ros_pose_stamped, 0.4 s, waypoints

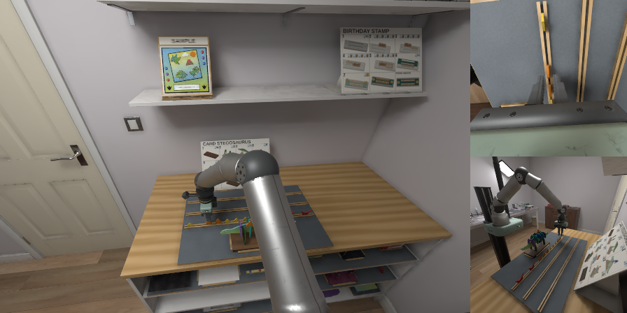R 591 197 896, 0 0 -100, 100 -1 0, 15. Base. Camera 20 139 1603, 83 -10 -55, -12 -99 0
pose: {position: {x: 0.5914, y: 0.1972, z: 0.8962}, orientation: {x: 0.710, y: 0.705, z: 0.001, w: 0.000}}
gripper: {position: 0.0152}
base: {forward: 0.0000, left: 0.0000, turn_left: 0.000}

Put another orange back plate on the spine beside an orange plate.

pose: {position: {x: 0.5905, y: 0.1973, z: 0.8684}, orientation: {x: 0.710, y: 0.705, z: 0.001, w: 0.000}}
base: {forward: 0.0000, left: -0.0001, turn_left: 0.000}
